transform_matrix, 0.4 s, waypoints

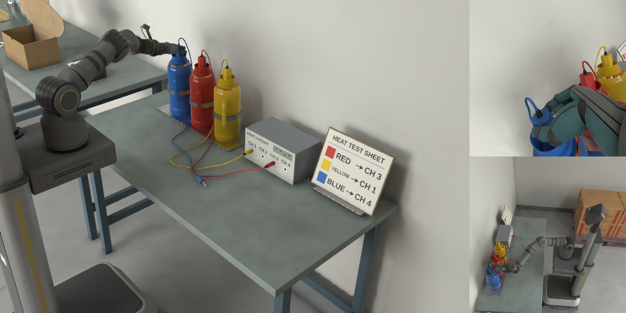R 701 281 289, 81 44 -40, 47 -88 -1, 24, tips 15 19 104, 17 56 105, 4 57 105. Base. Camera -504 -1438 1083, 56 64 -53, 75 -66 1
matrix: 0.358 0.472 0.806 0.701 0.182 -0.881 0.436 0.281 0.916 -0.009 -0.401 0.289; gripper: 0.024; thumb: 0.015 0.019 0.104; index: 0.017 0.056 0.105; middle: 0.004 0.057 0.105
base: 0.000 0.000 0.000

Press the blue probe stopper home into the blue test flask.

matrix: 0.370 0.474 0.799 0.701 0.182 -0.881 0.437 0.282 0.911 -0.016 -0.412 0.283; gripper: 0.010; thumb: 0.018 0.057 0.086; index: 0.017 0.029 0.093; middle: 0.004 0.043 0.100
